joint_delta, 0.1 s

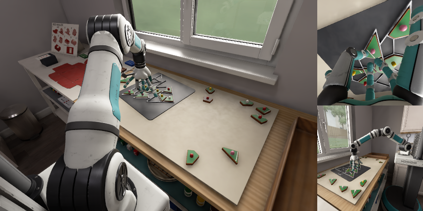R joints -38 54 66 1 63 28, 585 416 69, -4 -2 -100, 98 17 -5, 24, tips 0 -20 147, 112 -36 130, 12 16 147, -12 16 147, -110 -36 132. Torso joints 624. Base. Camera 44 -211 613, 56 53 -63, 64 -76 -7

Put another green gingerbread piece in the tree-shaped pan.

R537470542502488542501t500500500i500500500m500499500r500500500l497499497 B500500500
